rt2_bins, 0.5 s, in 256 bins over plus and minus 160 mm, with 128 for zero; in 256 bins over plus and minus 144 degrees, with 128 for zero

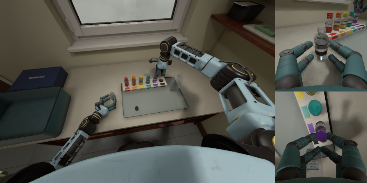R 575 -235 121, 4 1 -100, 98 -21 4, 19, tips 18 -17 131, 19 18 131, -19 6 127, -19 -6 128. L 462 125 41, 83 -54 -16, -54 -84 0, 39, tips 19 28 130, 19 -27 130, -19 -26 130, -19 26 131. Base. Head -8 56. Camera 123 -10 605, 55 -8 -83, -14 -99 0

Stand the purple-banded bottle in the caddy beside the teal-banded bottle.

0 128 128 121 128 128 128 247 128 128 128 128 128 128 128 128 128 128 128 128 136 122 127 128 128 128 161 128 128 128 128 128 128 128 128 128 128 128 128 128 128 128 128 128
